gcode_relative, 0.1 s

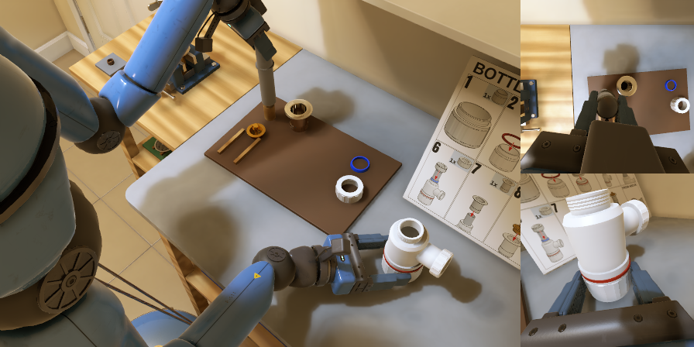R 528 -212 31, 87 -43 -24, -44 -90 0, 67. L 577 233 211, 40 0 -91, -2 -100 0, 30. Camera 135 -481 884, 30 54 -79, 81 -58 -9

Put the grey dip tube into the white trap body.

T1 G91 G1 X0.0 Y0.0 Z0.0 A0.0 B0.0 C0.0 S58.0
T2 G91 G1 X0.2 Y-13.8 Z8.9 A0.5 B-0.8 C-1.4 S20.8
